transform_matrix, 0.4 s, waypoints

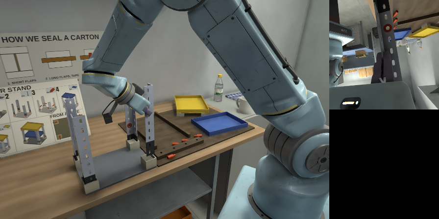R 476 11 227, -29 -64 -71, 91 -41 0, 2. Base. Camera 90 480 480, 52 -77 -38, -83 -56 -1
matrix: 0.287 0.914 -0.287 0.476 0.654 -0.405 -0.639 0.011 -0.700 -0.004 -0.714 0.227; gripper: 0.002
base: 0.000 0.000 0.000

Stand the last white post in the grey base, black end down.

matrix: 0.285 0.914 -0.288 0.476 0.653 -0.405 -0.639 0.013 -0.701 -0.006 -0.713 0.222; gripper: 0.000
